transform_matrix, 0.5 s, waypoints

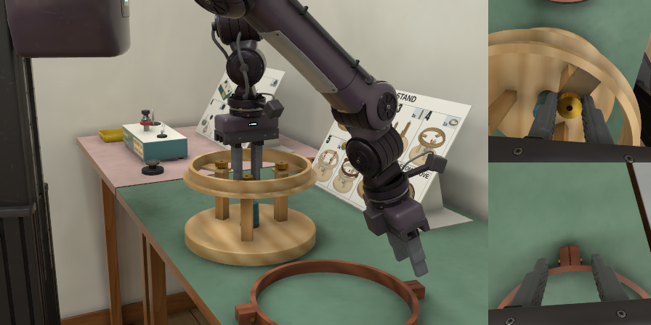R 593 -325 67, 37 5 -93, 14 -99 0, 48. L 352 -119 156, 0 0 -100, -94 -34 0, 26. Base. Camera 218 -1120 471, 12 95 -27, 99 -13 0
right matrix: 0.919 0.137 0.369 0.593 0.126 -0.991 0.053 -0.325 0.373 -0.002 -0.928 0.067; gripper: 0.048
left matrix: 0.336 -0.942 0.000 0.352 -0.942 -0.336 0.003 -0.119 -0.003 -0.001 -1.000 0.156; gripper: 0.026
base: 0.000 0.000 0.000

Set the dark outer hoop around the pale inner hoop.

right matrix: 0.919 0.136 0.370 0.593 0.126 -0.991 0.053 -0.325 0.374 -0.002 -0.927 0.068
left matrix: -0.688 -0.726 0.001 0.352 -0.726 0.688 0.001 -0.119 -0.001 0.000 -1.000 0.157; gripper: 0.019
